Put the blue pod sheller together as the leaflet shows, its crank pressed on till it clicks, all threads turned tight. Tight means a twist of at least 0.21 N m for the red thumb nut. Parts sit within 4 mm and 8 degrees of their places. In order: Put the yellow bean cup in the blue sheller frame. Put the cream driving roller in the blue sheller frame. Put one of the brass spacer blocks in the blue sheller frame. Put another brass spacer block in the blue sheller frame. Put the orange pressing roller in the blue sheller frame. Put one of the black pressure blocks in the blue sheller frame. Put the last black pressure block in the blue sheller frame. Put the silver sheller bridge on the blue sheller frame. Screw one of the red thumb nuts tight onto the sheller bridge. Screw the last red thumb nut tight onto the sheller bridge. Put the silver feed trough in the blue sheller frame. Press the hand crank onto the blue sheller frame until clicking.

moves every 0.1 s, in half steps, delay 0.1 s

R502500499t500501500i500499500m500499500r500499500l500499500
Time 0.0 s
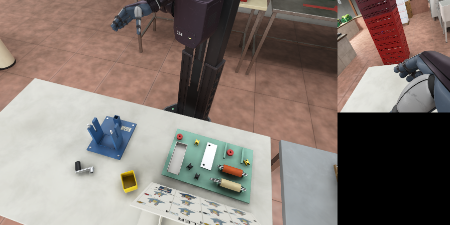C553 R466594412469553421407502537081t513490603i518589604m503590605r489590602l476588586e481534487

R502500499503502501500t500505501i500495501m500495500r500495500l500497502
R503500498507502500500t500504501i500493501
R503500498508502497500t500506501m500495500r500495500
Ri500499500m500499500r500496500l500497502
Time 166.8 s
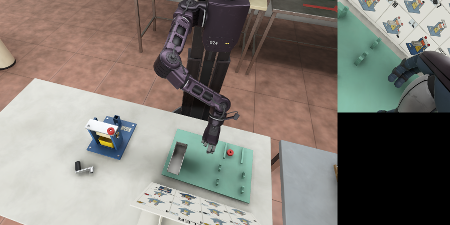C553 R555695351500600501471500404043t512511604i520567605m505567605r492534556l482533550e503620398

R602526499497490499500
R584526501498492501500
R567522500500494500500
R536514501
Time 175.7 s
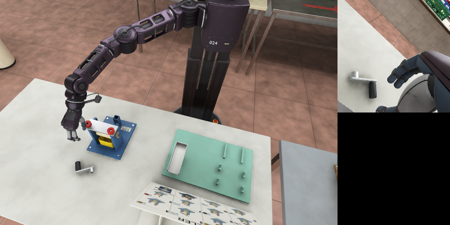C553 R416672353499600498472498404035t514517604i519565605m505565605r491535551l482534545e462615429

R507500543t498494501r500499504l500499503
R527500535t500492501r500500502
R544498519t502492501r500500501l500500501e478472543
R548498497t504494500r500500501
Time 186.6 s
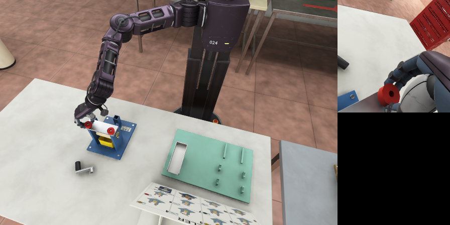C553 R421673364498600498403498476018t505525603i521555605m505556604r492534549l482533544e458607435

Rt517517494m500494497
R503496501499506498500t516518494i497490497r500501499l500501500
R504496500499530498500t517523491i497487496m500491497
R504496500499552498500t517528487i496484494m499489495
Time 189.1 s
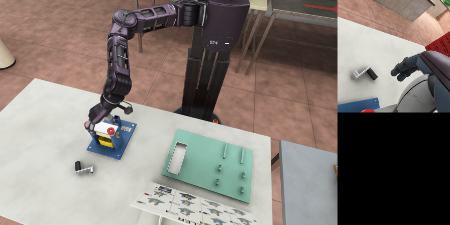C553 R445659350496600504417499444069t512499605i520579605m505580605r492534555l482533549e462600428

R585498469506432506500l500499501e508494490
R586498475504432507500e506494494
R587498480502430506500e504496495
R586498485502430506500e504496495
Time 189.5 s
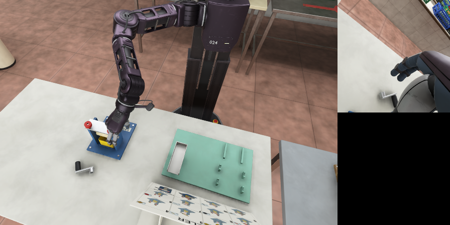C553 R463659343489599505454499411069t512499605i520579605m505580605r492533556l482533550e464599426

R584498491503432508500
R585498495502432506500
R587500498500432507500
R588500503498432508500
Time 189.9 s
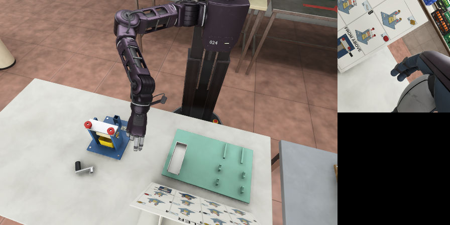C553 R480659340483599499503500400069t512499605i520579605m505580605r492533556l482532550e465598425

R588502507497432507500
R589512509497432507500e510506486
R589524509497432507500e514514481
R585546510494432506500e516528477
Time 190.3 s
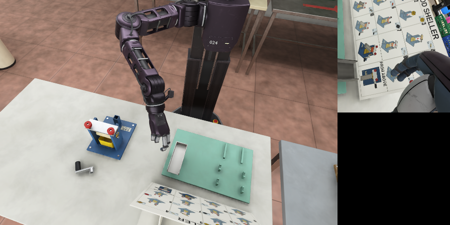C553 R498660340481597488551499414069t512499605i520579605m505580605r492533556l482532550e467599422

R575566509493432504500
R558586508493436504500
R538594504495444503500
R519590504495456503500
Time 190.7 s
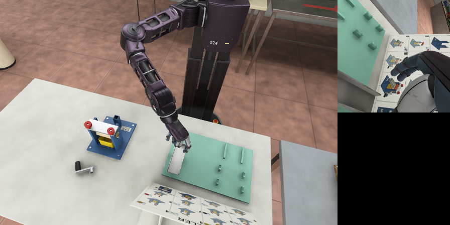C553 R514673341486596476585500447069t512499605i520579605m505580605r492533556l482532550e471609417

R509572503497470502500
R505542504497484502500
hold
hold
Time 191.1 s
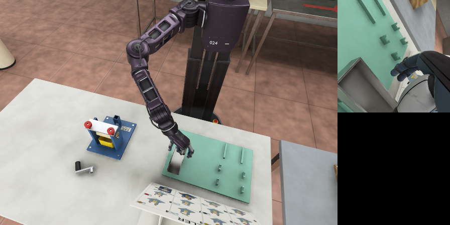C553 R517688341491595471595500469069t512499605i520579605m505580605r492533556l482532550e474622415

hold
hold
hold
R500498500
R498498501
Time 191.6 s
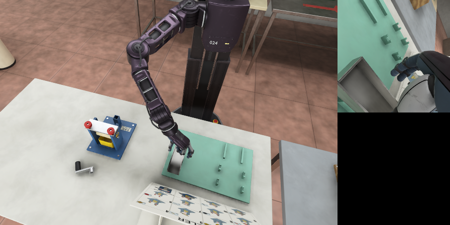C553 R517688341490595471595500469069t512499605i520579605m505580605r492533556l482532550e474622415

hold
hold
hold
R501510502t500503500i500498500m500498500
R501524502t501518501i500491501m500490500r500501498l500501499
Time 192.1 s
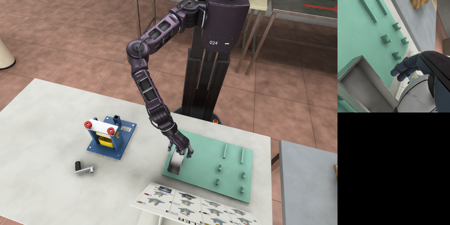C553 R516688341490595471595500469069t512499605i520579605m505580605r492533556l482532550e474622416

R504534502t500504500i500497500m500497500r500501500l501500500
R504536502t501520499i500489500m500489499r500500498l500500499e511518495
R504524502t500494499i500502499m500502500r500500501l500500501
Rt500493499
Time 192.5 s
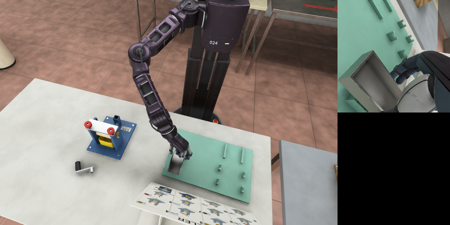C553 R516695341490595471595500469052t513509605i520573606m505574605r492534555l482533550e476626415

Rt500490499i500505500m500505501r500500501
Rt500495499m500502500
R501498502t500499500i500501500
hold
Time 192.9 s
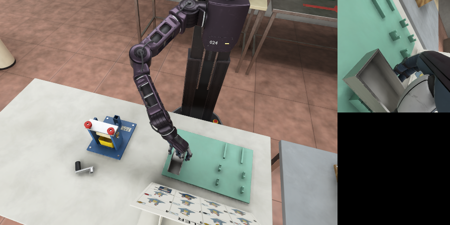C553 R516696341490595471595500469062t512502604i520577605m505576605r492534556l482533550e476627415

hold
hold
R501500502t500511500i500489500m500489500
Rt500505500i500497500m500498500l501500499
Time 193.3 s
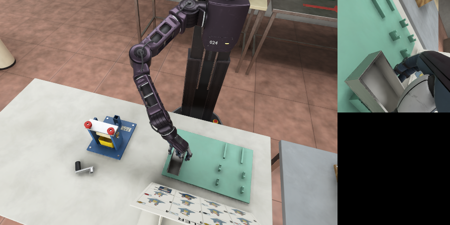C553 R516696341490595471595500469061t512502605i520576605m505576605r492534556l482533550e476627415

Rt501513499i500494500m500494499r500500498l501500498
Rt500502500m500498500r500499500l501500500
Rt500511499i500492500m500492499r500500499l500500499
Rt501520497i499487499m500487498r500500498l500500498
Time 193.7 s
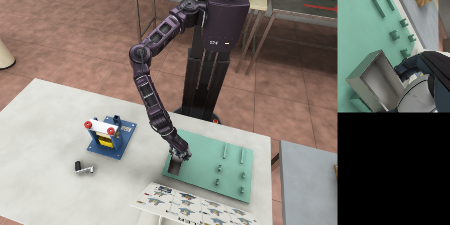C553 R516696341490595471595500469049t513510604i520571605m505571605r492534555l482533549e476627415

Rt502527495i499486498m500486497
R503498501r500500498
R503494501t502528494i499485498m500486497r500500498l501500498
R504474502r500500498
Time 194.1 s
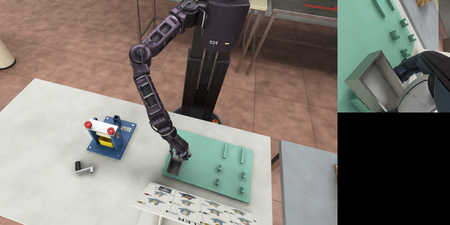C553 R516696341490595471595500469047t513509605i520569605m505569605r492534553l482533547e476627415

R502454503r500500498l500500498
R501442502
R501444502r500500498l500500498
R503462501
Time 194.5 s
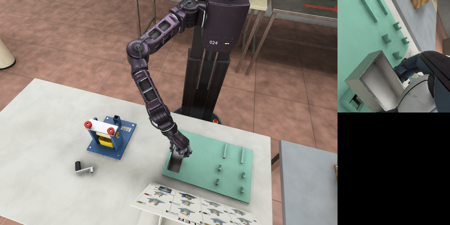C553 R516687341490595470595500469046t513510605i520569605m506569605r492533550l482533545e474622416

R504484502
Rr500501498l500501499
R501498502
R500494504500502500500
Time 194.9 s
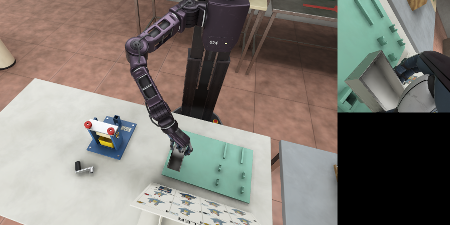C553 R516684341490595471595500469046t513510605i520569605m506569605r492534548l482534544e473620416

R503480519500508500500
R504460536500514500500e473450520
R503444553500524500500r499501499l500501499e465430530
R505434563500534500500e462428541
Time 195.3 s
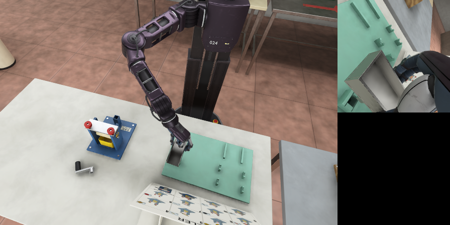C553 R516679345488595471592500462046t513510605i520569605m506569605r492534548l482534543e470615418

R506428568502540499500
R506428568502542499500
R505430563500536500500
R504436557500530500500
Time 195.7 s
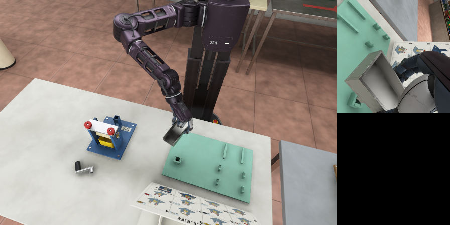C553 R517664360481595476578500438046t513510605i520569605m506569605r491535547l482535542e463602427

R501462535
R503486512
R503498501
R502500499500502500500
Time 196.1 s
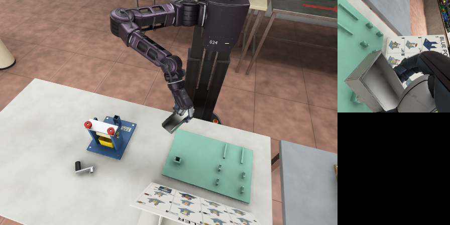C553 R517658366479595478572500431046t513510605i520569605m506569605r491535547l482535542e459600433

R503500501500502500500
hold
hold
B499497502
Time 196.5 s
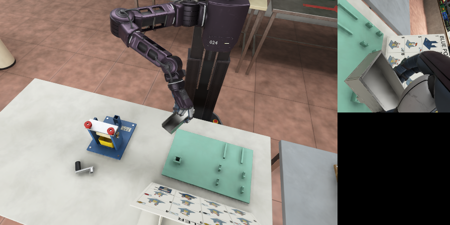C553 R517658365479595478571500430046t513510605i520569605m506569605r491535547l482535542e460600433

B496492505
R499498503 B494486510
B491480514
B489474517
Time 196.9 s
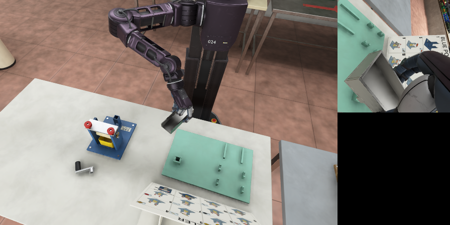C553 R516658366479595478573500431046t513510605i520569605m506569605r491535547l482535542e457600433

B486469520
B484464524
B482459527
B481455530
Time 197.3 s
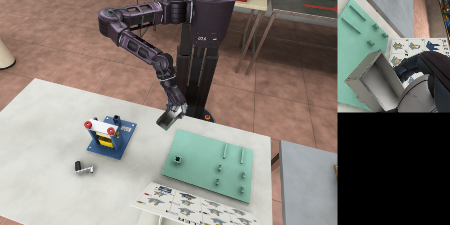C553 R510658371481595476577500436046t513510605i520569605m506569605r491535547l482535542e448600433

B479450533
B477447535
B476443538
B475441539
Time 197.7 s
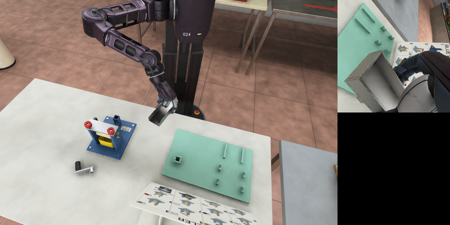C553 R500658376483595474583500444046t513510605i520569605m506569605r491535547l482535542e433600432

B474439540
B473436542
B474435543
B474436542
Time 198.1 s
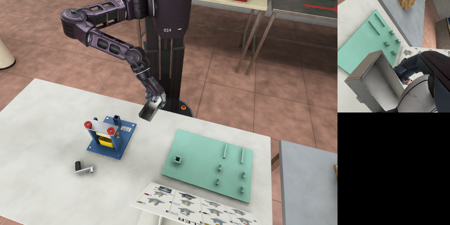C553 R488658382486595472589500455046t513510605i520569605m506569605r491535547l482535542e415600429

B474437542
Rt503528494r500501500 B473436543
B474438541
B475440539
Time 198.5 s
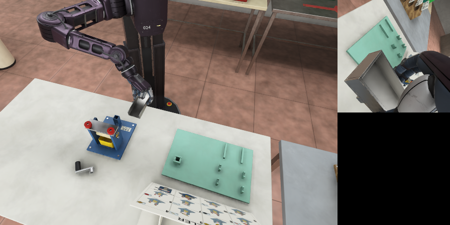C553 R475658386490595471594500467046t513510605i520569605m506569605r491535547l482535542e397600423

B476442538
B477444537
B478449534
B479451533
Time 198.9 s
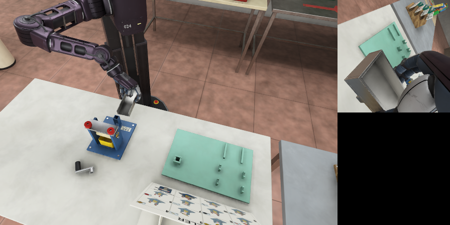C553 R463658388494595470598500478046t514510605i520569605m506569605r491536547l482535542e381600416

B481456530
B483461526
B485466522
B487471519
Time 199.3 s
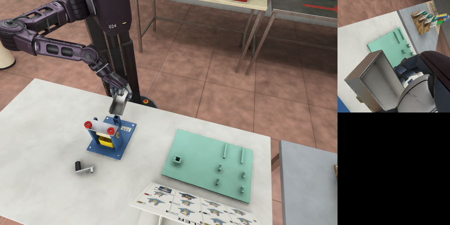C553 R453658389496595470599500486046t514510605i520569605m506569605r491536547l482535542e369600409

B489476516
B492481513
B495488509
B497494504
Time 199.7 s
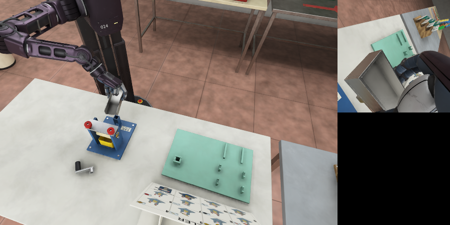C553 R449658389498595469600500491046t514510605i520569605m506569605r491536547l482535542e363600405

hold
Rt501528494
hold
hold
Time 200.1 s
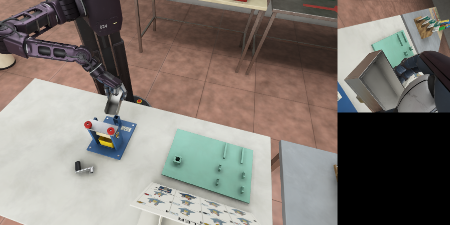C553 R449658389498595469600500491046t514510605i520569605m506569605r491536547l482535542e362600405

hold
hold
hold
R485528503500516500500
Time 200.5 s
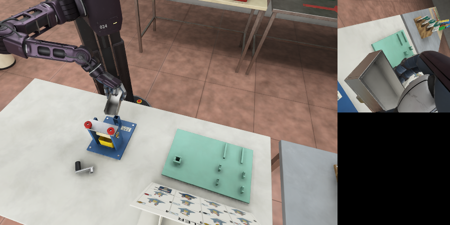C553 R448658389498595469600500491046t513510605i520569605m506569605r491536547l482535542e362600405

R469558503498530501500
R470566505498528501500
R482560505500520500500
R493552504500510500500
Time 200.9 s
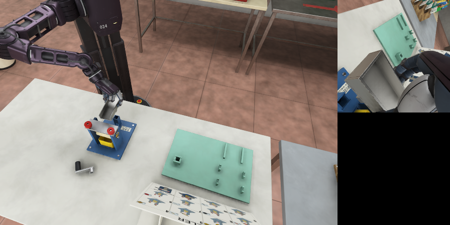C553 R443669389492595470597500475046t513510605i520569605m506569605r491536547l482535542e360606405

R499546503
R501526502
hold
hold
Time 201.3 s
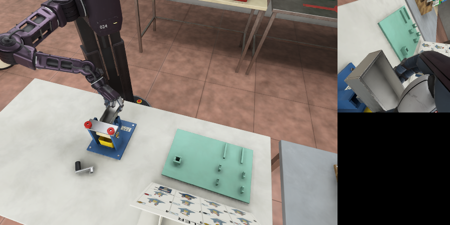C553 R443677389491595470596500472046t513510605i520569605m506569605r491536547l482535542e361611404

hold
R502502506493500504500
R503506508488500508500
R504518507
R502532503497500502500
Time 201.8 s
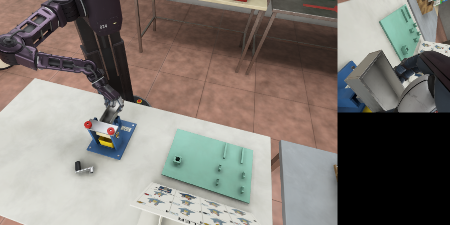C553 R443678390489594466596501472046t513510605i520569605m506569605r491536547l482535542e362612404

R499540503e506516498
R499540503e509518499
R501524502e504512500
Re500502500
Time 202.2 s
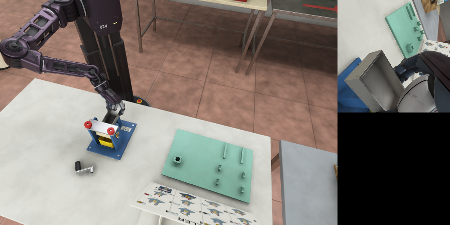C553 R443685390488593465596502472046t513510605i520569605m506569605r491536547l482535542e365616403

hold
hold
Rt500522496i499489499m499489498
Rt500507500i500496500m500496500
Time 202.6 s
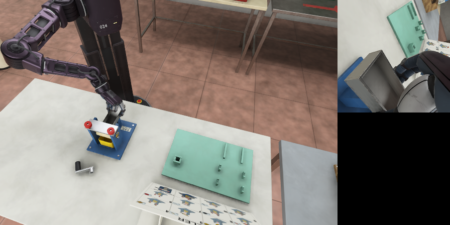C553 R443686390488593465596502472046t513510605i520569605m506569605r491536547l482535542e365616403

Rt500499500i500501500m500501500
Rt500497500i500503500m500503500
Rt500496500i500505500m500505500
R501494502t500491500i500510500m500510500r500500503l500499503
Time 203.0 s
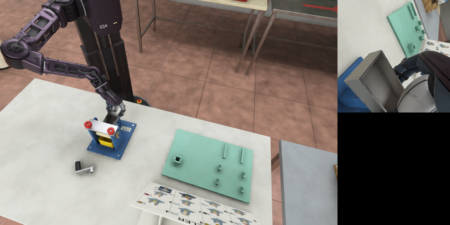C553 R443686390488593465596502472052t513507605i520571605m505571605r491536547l482535542e365616403

R501480502t500493500i500506500m500506500r500499503
R500464500t500496500r500498506l501498505
R493452485503508498500r500499503l500499502
R487442465511518495500t500501500r500500503
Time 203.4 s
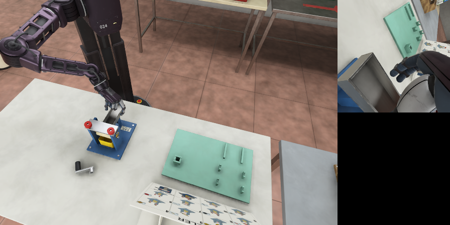C553 R442681389488593465596502471065t513500605i520578605m505578606r491534551l482533546e364614404

R477436439521532491500r500500502l500500501
R470430417527546487500
R464434411530554480500r500500502
R459440415531558478500l501500501
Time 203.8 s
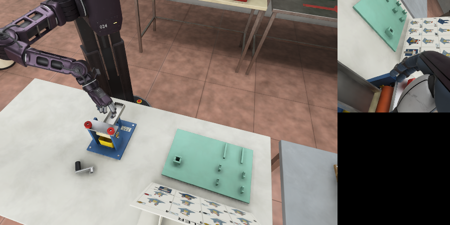C553 R437668375489598484585501447065t513501605i520578605m505578606r491534554l482533548e359607405

R446458420529556474500r500500501l501500501e468490516
R434476424525556472500l500500501e463498519
R421504430521556470500l500500502e458512523
R411532436518554469500e459520524
